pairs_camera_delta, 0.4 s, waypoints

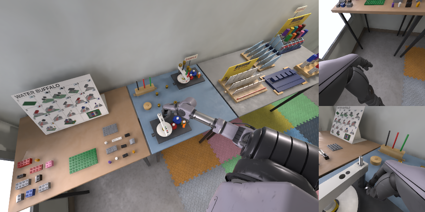R 32 76 910, -31 74 60, -68 -61 41, 0, tips 14 37 125, 21 49 125, 5 44 74, -11 40 66, -27 38 59. L -107 701 524, 54 40 74, 78 9 -61, 96, tips 15 12 123, 26 -105 124, 5 -106 125, -16 -106 122, -40 -102 103. Base. Head -53 60. Camera 855, 0 -50 -87

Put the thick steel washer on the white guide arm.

R: position x=+3 y=-12 z=-13 thumb thumb_x=+3 thumb_y=+13 thumb_z=-4 index index_x=-1 index_y=-8 index_z=-3 middle middle_x=+0 middle_y=+0 middle_z=-5 ring ring_x=+0 ring_y=+0 ring_z=-5 little little_x=+0 little_y=+0 little_z=-4 | base forward=+0 left=+0 turn_left=+0.0
